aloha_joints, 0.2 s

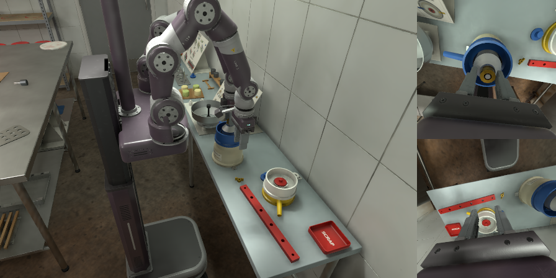R joints 6 0 31 124 0 25 -7, 317 -218 1098, 0 0 -100, 0 100 0, 38. L joints -23 25 28 104 0 22 -156, 383 50 1026, 0 0 -100, 0 -100 0, 42. Torso joints 852. Base. Camera -42 -945 1688, 25 77 -58, 95 -30 1
[-0.406, 0.432, 0.495, 1.822, -0.004, 0.391, -2.731, 0.44, 0.111, 0.002, 0.541, 2.161, 0.003, 0.440, -0.114, 0.40, 0.852, 0.000, 0.000, 0.000]

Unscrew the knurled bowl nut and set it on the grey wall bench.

[-0.405, 0.432, 0.495, 1.822, -0.003, 0.391, -2.822, 0.44, 0.111, 0.001, 0.541, 2.162, 0.003, 0.439, -0.114, 0.40, 0.852, 0.000, 0.000, 0.000]
